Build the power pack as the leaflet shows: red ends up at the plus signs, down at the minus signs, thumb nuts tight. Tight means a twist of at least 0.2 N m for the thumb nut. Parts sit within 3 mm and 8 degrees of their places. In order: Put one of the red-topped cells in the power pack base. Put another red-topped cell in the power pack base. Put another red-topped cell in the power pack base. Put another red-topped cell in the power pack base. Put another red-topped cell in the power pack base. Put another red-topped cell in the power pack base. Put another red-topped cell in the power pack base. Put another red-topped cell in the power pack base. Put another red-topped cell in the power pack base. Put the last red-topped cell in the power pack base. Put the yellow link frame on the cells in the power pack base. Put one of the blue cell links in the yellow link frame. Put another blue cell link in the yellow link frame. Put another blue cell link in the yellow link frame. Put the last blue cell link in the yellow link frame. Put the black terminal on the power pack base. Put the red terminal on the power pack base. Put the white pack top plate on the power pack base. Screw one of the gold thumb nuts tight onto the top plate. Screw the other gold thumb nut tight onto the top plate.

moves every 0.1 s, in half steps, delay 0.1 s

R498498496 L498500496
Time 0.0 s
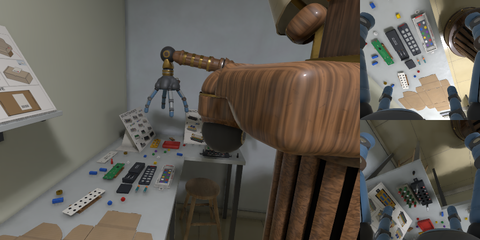C514 R630569548500600500404500473195t500390679i609500679m500609679r391500679e722513500 L487548507500600500596500527195t500610679i610500679m500390679r390500679e584500477

Li503500499r497500499
Li513500495r487500495
R499498499 L499498499i523500489r477500489
Li529500483r471500483
Li522500484r478500484
Li511500491r489500491
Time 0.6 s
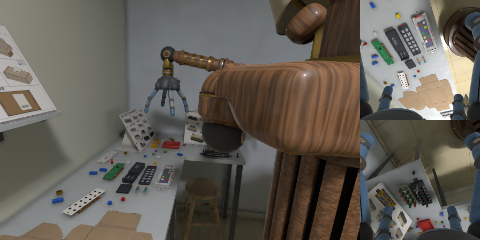C514 R630569548500600500404500473195t500390679i609500679m500609679r391500679e722513500 L487548507500600500596500527195t500610679i638500665m500390679r362500665e584500477

Li505500496r495500496
Li503500497r497500497
Li505500496r495500496
L498500496i505500496r497500497
hold
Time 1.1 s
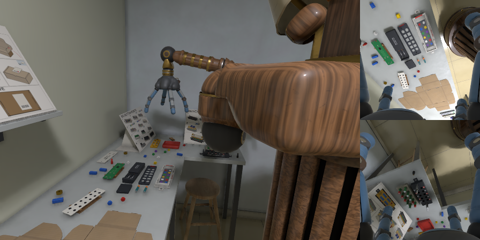C514 R630569548500600500404500473195t500390679i609500679m500609679r391500679e722513500 L487548507500600500596500527195t500610679i642500662m500390679r356500659e584500477

Re499500504 Le499500504
hold
Re499496504 Le500496503
R498500496e499494504 Le502494504
Re500492506 Le500492506
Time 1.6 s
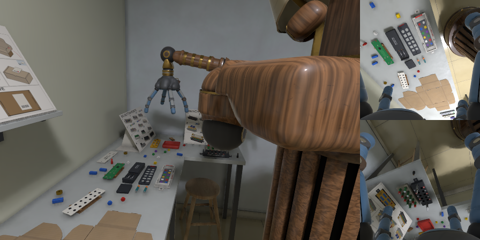C514 R631569548500600500404500473195t500390679i609500679m500609679r391500679e722512500 L487548506500600500596500527195t500610679i646500658m500390679r354500658e584499477

Re500494506 Le502492507
Re500492506 Le503490506
R499500499e500490506 Le503488506
Re500488506 L498502496e502488507
Re500488506 Le502488507
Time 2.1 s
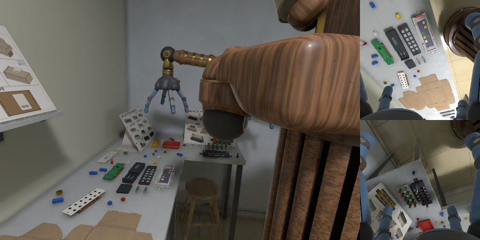C514 R630569548500600499404500473195t500390679i609500679m500609679r391500679e723508501 L487548506500600500596500527195t500610679i646500658m500390679r354500657e585495478

Re500488506 Le502486507
Re500486506 Le503486506
Re500484506 Le502484507
Re500484506 Le502484507
Re500484506 Le502482507
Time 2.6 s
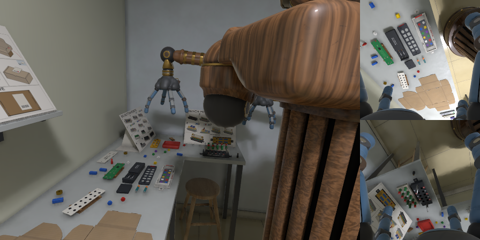C514 R630569548500600499404500473195t500390679i609500679m500609679r391500679e724504502 L487548506500600500596500527195t500610679i646500658m500390679r354500657e586491479

Re500484506 Le502482507
Re499482504 Le502482507
Re499482504 Le502482507
Re499484504 Le500482506
Re499486504 Le500484506
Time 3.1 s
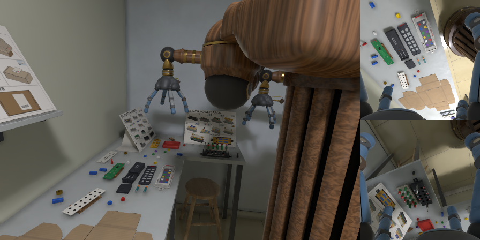C514 R630569548500600499404500473195t500390679i609500679m500609679r391500679e724498502 L487549506500600500596500527195t500610679i646500658m500390679r354500657e587485481

Re499486504 Le500486506
Re499484504 Le500484506
Re497484503 Le500482506
Re497482503 L499498499e500482506
Re497482503 Le499482504
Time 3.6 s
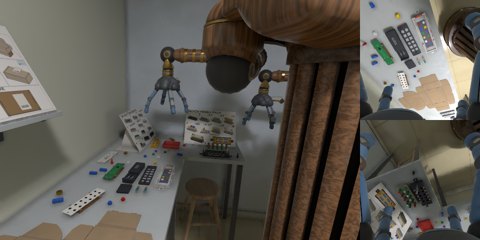C514 R630569548500600499404500473195t500390679i609500679m500609679r391500679e724493503 L487548506500600500596500527195t500610679i646500658m500390679r354500657e588479482

Re497486503 Le499486504
Re497486503 Le499486504
R500496497e497484503 Le499484504
Re494484503 L498498496e499482504
Re494484503 Le499484504
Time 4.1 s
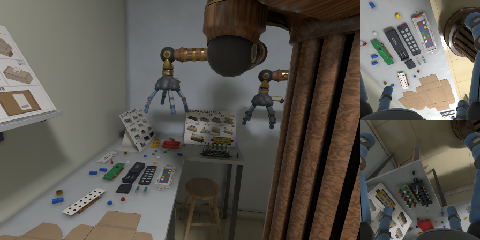C514 R631569548500600499404500473195t500390679i609500679m500609679r391500679e724488503 L487549507500600499596500527195t500610679i646500658m500390679r354500657e588474483

Re494486503 Le497488503
Re494490503 Le499490501
Re496492502 Le499492501
hold
R498496496e496494502 Le496494502
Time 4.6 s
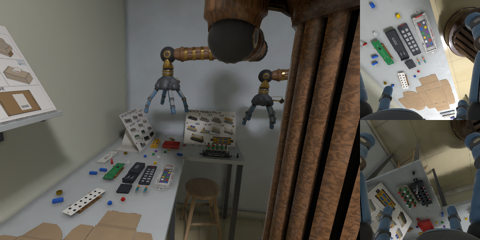C514 R630569548500600499404500473195t500390679i609500679m500609679r391500679e724484503 L487548507500600500596500527195t500610679i646500658m500390679r354500657e588470483

Re494494503 Le496492502
R499494499e494494503 Le499492501
Re494502503 L498498496
hold
hold
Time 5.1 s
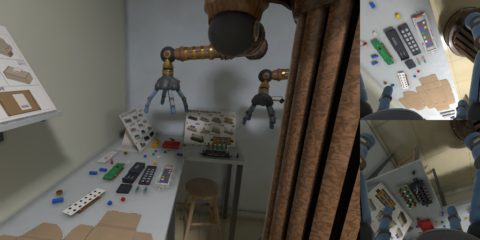C514 R630569548500600499404500473195t500390679i609500679m500609679r391500679e723482503 L487548506500600500596500527195t500610679i646500658m500390679r354500657e588468484

hold
hold
R508498480 Lt500497500m500503500
R520498461 Lt500491500m500509500
R533496441e541494464 Lt500488500m500512500
R542496425e546492456 Lt500490500m500511500
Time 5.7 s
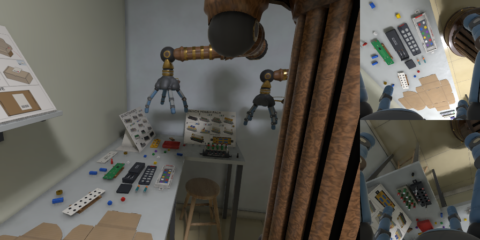C514 R633569544500600500404500473195t500390679i609500679m500609679r391500679e726483501 L487548507500600500596500527191t500605679i646500658m500395679r354500657e588468483

R549498414e554498444 Lt500493500m500511500
R550498413e553500440 Lt500495500m500511500
R549498414e552494437 Lt500495500m500511500
R547498416e547490437 Lt500494500m500511500
R541498426 Lt500493500m500511500
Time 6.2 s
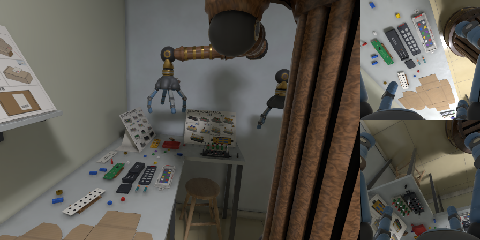C514 R646569522499600500404500473195t500390679i609500679m500609679r391500679e742481484 L487548506500600500596500527159t500592679i646500658m500413679r354500657e587468484

R531498439499500499500 Lt500492500m500511500
R522500455 Lt500492500m500512500
R514498472 Lt500492500m500512500
R505498486 Lt500492500m500512500
Lt500492500m500512500
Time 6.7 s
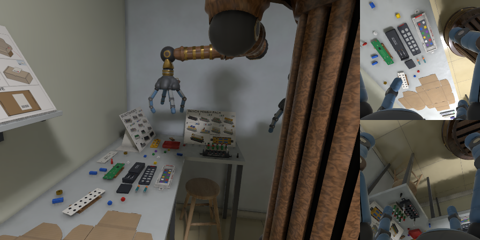C514 R655569508500600501404500473195t500390679i609500679m500609679r391500679e750479472 L487548506500600500596500527129t500579679i646500658m500431679r354500657e587468484

Lt500492500m500512500
Lt500490500m500512500
R500498497 Lt500489500m500513500
Lt500488500m500513500
R498498496 L498498496t500488500m500513500
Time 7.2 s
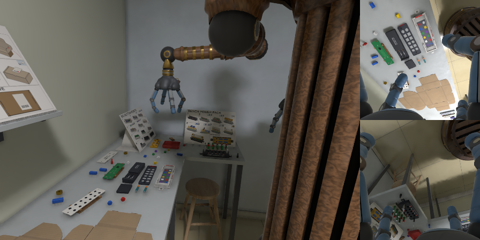C514 R655569508500600500404500473195t500390679i609500679m500609679r391500679e750479471 L487548506500600500596500527095t500564679i646500658m500450679r354500657e587468484

R498496496 L497498494t500487500m500513500
R498496496 Lt500487500m500513500
Lt500487499m500513499
Lt500487499m500512499
Lt500488500m500506500
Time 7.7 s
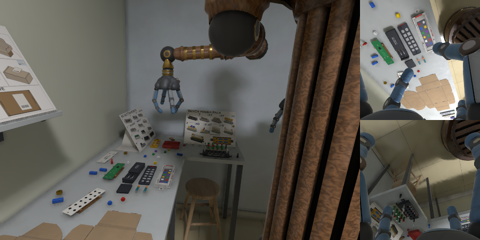C514 R655569508500600500404500473195t500390679i609500679m500609679r391500679e750479471 L487548506500600500596500527054t500544679i646500658m500469679r354500657e587468484

Lt500489500m500504500
Lt500488500 B504500497
Lt500496498i499500501m500508497r501500501 B510500493
Lt500501500i500500499m500501500r499500500 B517499489
Lt500497500i500500499 B523499485
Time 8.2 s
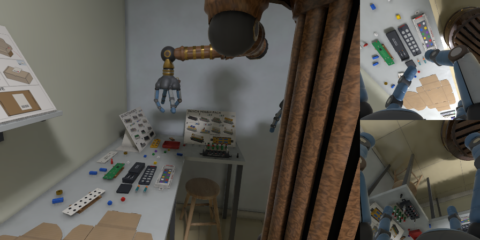C514 R656568508500600500403500474195t500390679i609500679m500609679r391500679e751479472 L487548508500600500596500526028t500526678i646500658m500478678r354500658e588468486

L499500501t500490496i497500502m500512493r504500503 B529499481
Lt500500501i501500500m500499500r502500502 B534499478
Lt500502501m500497501r498500498 B538498475
Lt500495498i497500503m500506497r498500498 B541498473
Lt500498501i499500500m500496502r497500497 B544498471
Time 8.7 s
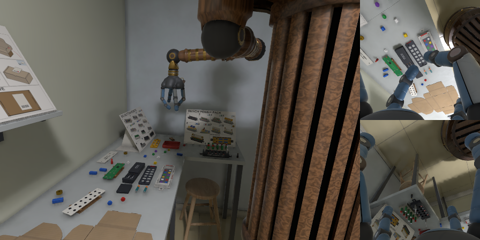C514 R662569521500600500402500481195t500390679i609500679m500609679r391500679e754479476 L494548533500600500598500519024t500524678i646500657m500481677r357500661e592468502

Lt500496499i499500500m500505498r498500498 B546498469
Lt500503502i505500496m500493503r495500496 B548498468
Li505500496m500495502 B548497468
B547497469
Li503500497 B545498470
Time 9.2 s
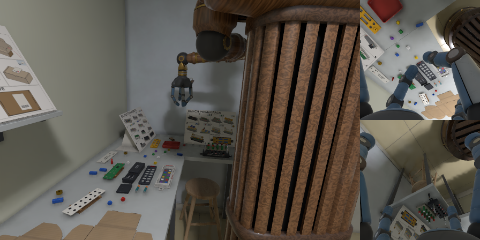C514 R673569537500600500400500493195t500390679i609500679m500609679r391500679e759479482 L507548569500600500600500507022t500522678i643500660m500480678r356500659e602468527

B543498471
B540498473
B536498476
B531499479
B526499483
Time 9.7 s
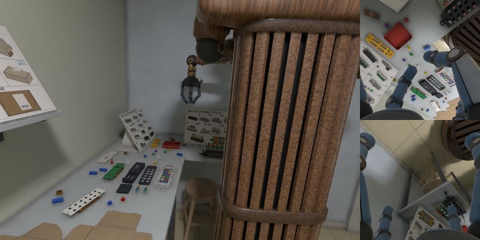C514 R683569550500600500400500503195t500390679i609500679m500609679r391500679e764479487 L522548598500600500600500498025t500523679i646500658m500478678r354500658e613468548

B521499486
B515500490
B508500495
hold
hold
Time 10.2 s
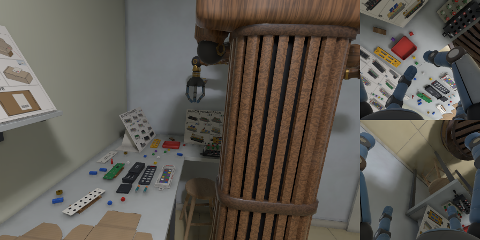C514 R690569557500600500400500508195t500390679i609500679m500609679r391500679e767479489 L531548614500600500600500492025t500523679i646500658m500478678r354500658e618468557

hold
hold
hold
L517500496500508500500
L541500488500516500500
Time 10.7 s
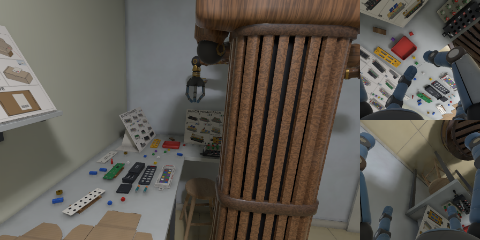C514 R690569556500600500400500508195t500390679i609500679m500609679r391500679e767479489 L531548613500600500600500492025t500523679i646500658m500478678r354500658e618468557

L567498480500526500500
L584496477500534500500e548494436
L595498476500538500500e551494427
L600500477500540500500e549496423
L597508477499540499500
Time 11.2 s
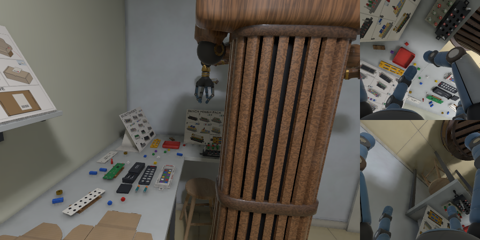C514 R690569556500600500400500508195t500390679i609500679m500609679r391500679e767479489 L551548609499600500594501467025t500523679i646500658m500478679r354500658e630467542

L595516476500538497500
L591532478500536497500e531516434
L586548481500534500500e526522439
L573564483500530500500
L563576485501524499500
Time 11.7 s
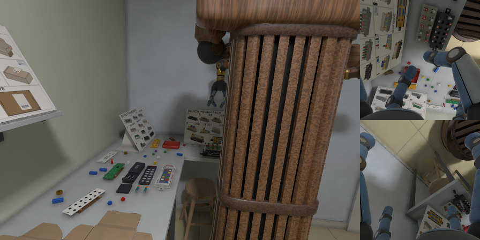C514 R690569557500600500400500508195t500390679i609500679m500609679r391500679e766479490 L577555604499600500576500436025t500523679i646500658m500478679r354500658e640470523

L550586486500520497500
L539592490500516497500e503550481
L528596490501512499500e500548489
L524598492501510499500
L518600492501508499500
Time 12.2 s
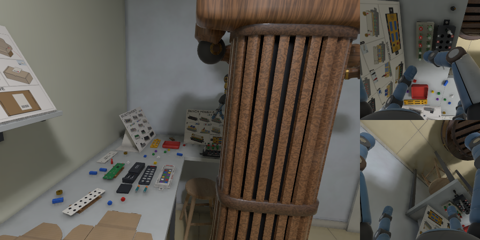C514 R690569557500600500400500508195t500390679i609500679m500609679r391500679e766479490 L591579602500600500563500423025t500523679i646500657m500478679r354500657e642484515

L514600494501506499500
L508600497501504499500e489556500
L506598497501504499500e486552506
L503586497e486548506
L500570497e486542506
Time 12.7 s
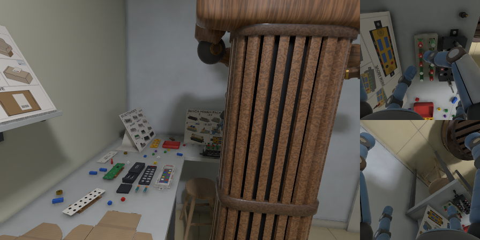C514 R690569557500600500400500508195t500390679i609500679m500609679r391500679e766479490 L595607601500600499559500419025t500523679i646500657m500478679r354500657e640500514

L497548497e489530503
L497530497e492520503
L497514497e496512502
Le500502500
hold
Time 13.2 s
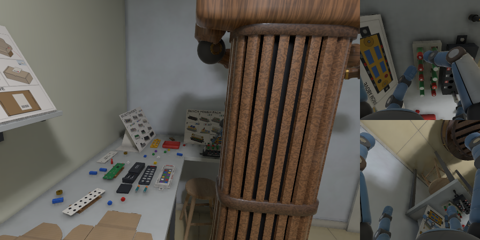C514 R690569557500600500400500508195t500390679i609500679m500609679r391500679e766479490 L595620600500600500559500419025t500523679i646500657m500478679r354500657e637507515

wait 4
L497500500
hold
hold
L499498499
hold
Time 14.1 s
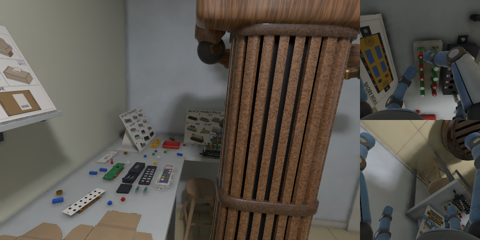C514 R690569557500600500400500508195t500390679i609500679m500609679r391500679e766479490 L595620601500600500559500419025t500523679i646500657m500478679r354500657e637507515

Le497514494
Le492542479
Le485564470
Le480568468
Le475568471
Le472568474
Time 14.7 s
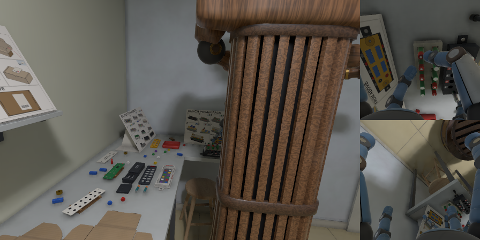C514 R690569557500600500400500508195t500390679i609500679m500609679r391500679e767479490 L595619601500600500559500419025t500523679i646500657m500478679r354500657e635518509

Le469566477
Le467564480
Le462562482
Le460560485
Le458560486
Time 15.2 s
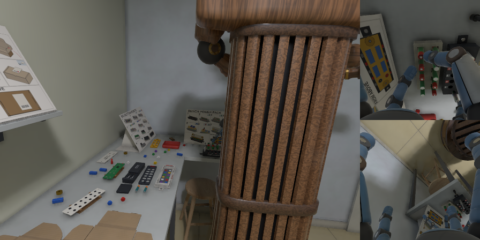C514 R690569557500600500400500508195t500390679i609500679m500609679r391500679e766479490 L595619601500600500559500419025t500523679i646500657m500478679r354500657e626536502

Le456558489
Le453554492
Le453552495
Le450550498
Le449546499
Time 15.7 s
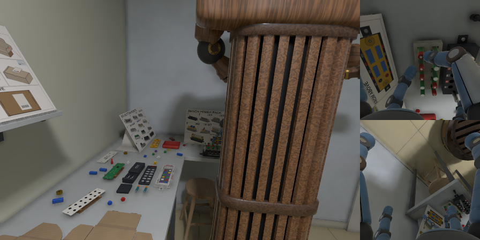C514 R690569557500600500400500508195t500390679i609500679m500609679r391500679e766479490 L595619601499600500559500419025t500523679i646500657m500478679r354500657e614552498

Le448542501
Le448542504
Le448538507
Le448536509
Le448532509
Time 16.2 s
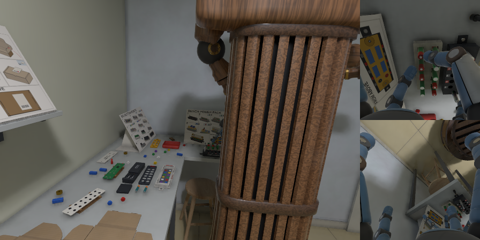C514 R690569557500600500400500508195t500390679i609500679m500609679r391500679e767479490 L595619601499600500559500419025t500523679i646500657m500478679r354500657e599564498

Le450528511
Le451524512
Le452524513
Le455520513
Le457518515
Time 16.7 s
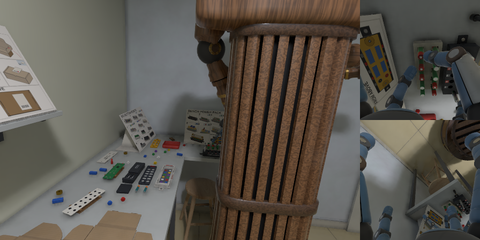C514 R690569557500600500400500508195t500390679i609500679m500609679r391500679e767479490 L595619601499600500559500419025t500523679i646500657m500478679r354500657e585572500

Le460514514
Le462514514
Le465512514
Le468510514
Le469506513
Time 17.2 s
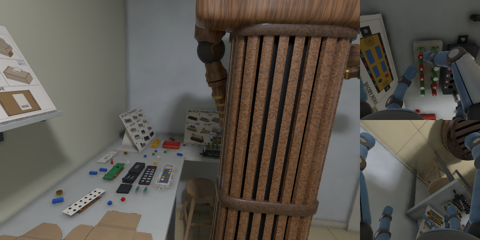C514 R690569557500600500400500508195t500390679i609500679m500609679r391500679e767479490 L595619601500600500559500419025t500523679i646500657m500478679r354500657e573577503

Le471506514
Le474506514
hold
hold
hold
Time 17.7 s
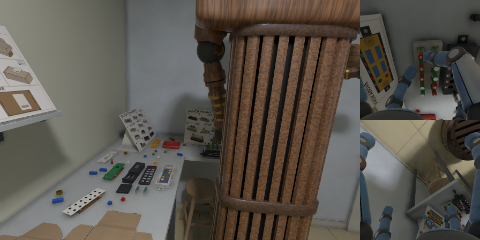C514 R690569557500600500400500508195t500390679i609500679m500609679r391500679e767479490 L595620601500600500559500419025t500523679i646500657m500478679r354500657e566579505

L500516497
L501534496
L498536496
L498528496
L499516499
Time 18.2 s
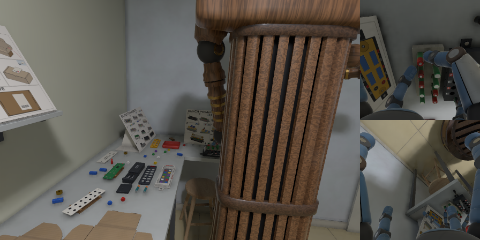C514 R690569557500600500400500508195t500390679i609500679m500609679r391500679e767479490 L596626600500600500559500419025t500523679i646500657m500478679r354500657e564579504

L499506499
hold
Lt500498500m500502500
Lt500492500m500508500
Lt500498500m500501500
Lt500495497i497500502m500508496r502500502
